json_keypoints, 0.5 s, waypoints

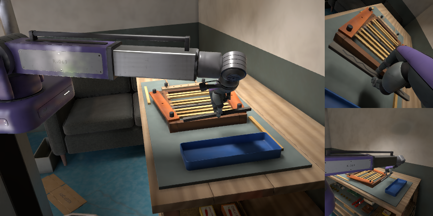R 701 97 115, 4 6 -100, -27 96 5, 0, tips 15 36 121, 16 60 122, 7 33 70, -7 29 64, -17 31 56. Base. Camera 663 -749 521, -16 90 -41, 99 14 -7
{"arm": {"points": [697.0, 89.6, 234.5, 704.1, 87.7, 114.3, 698.6, 106.9, 115.4], "thumb": [14.9, 35.7, 121.4], "index": [16.1, 59.6, 121.7], "middle": [6.6, 32.6, 69.7], "ring": [-7.4, 29.0, 63.8], "little": [-16.8, 30.7, 56.4]}, "base": [0.0, 0.0, 0.000]}

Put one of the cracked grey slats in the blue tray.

{"arm": {"points": [728.1, 4.2, 199.5, 730.8, 2.6, 79.2, 725.3, 21.8, 80.5], "thumb": [16.9, 49.4, 116.4], "index": [18.1, 47.0, 117.8], "middle": [6.6, 32.2, 70.2], "ring": [-7.7, 29.4, 62.2], "little": [-16.6, 31.0, 57.8]}, "base": [0.0, 0.1, 0.000]}
